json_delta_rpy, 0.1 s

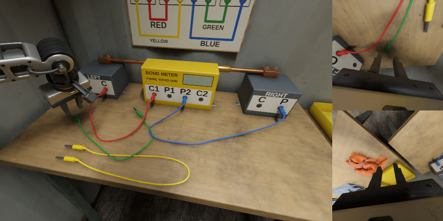R 306 -402 184, 34 -17 -93, 43 90 0, 32. L 395 440 71, 14 36 -92, -93 36 0, 32. Base. Head 18 41. Camera 120 26 396, 72 24 -65, 31 -95 0

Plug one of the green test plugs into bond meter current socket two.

{"left": {"position": {"x": 1.8, "y": 5.1, "z": -13.0}}}
